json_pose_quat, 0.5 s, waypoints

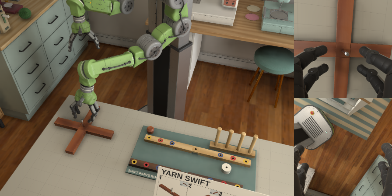R 336 -188 1065, 4 4 -100, 84 -54 2, 126, tips 18 -74 147, 18 74 147, -18 74 147, -18 -74 147. L 569 124 947, 28 0 -96, 52 -84 15, 53, tips 19 35 147, 18 -35 147, -18 -34 146, -18 35 146. Base. Camera 968 1012 1991, -47 -52 -71, -74 68 -1
{"right": {"position": [0.336, -0.188, 1.065], "rotation": [0.005, -0.877, -0.480, -0.028], "gripper": 0.126, "thumb": [0.018, -0.074, 0.147], "index": [0.018, 0.074, 0.147], "middle": [-0.018, 0.074, 0.147], "ring": [-0.018, -0.074, 0.147]}, "left": {"position": [0.569, 0.124, 0.947], "rotation": [0.042, 0.949, 0.282, 0.134], "gripper": 0.053, "thumb": [0.019, 0.035, 0.147], "index": [0.018, -0.035, 0.147], "middle": [-0.018, -0.034, 0.146], "ring": [-0.018, 0.035, 0.146]}, "base": [0.000, 0.000, 0.000]}

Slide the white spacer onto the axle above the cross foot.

{"left": {"position": [0.588, 0.280, 1.001], "rotation": [0.073, 0.862, 0.388, 0.319], "gripper": 0.054, "thumb": [0.019, 0.034, 0.147]}}
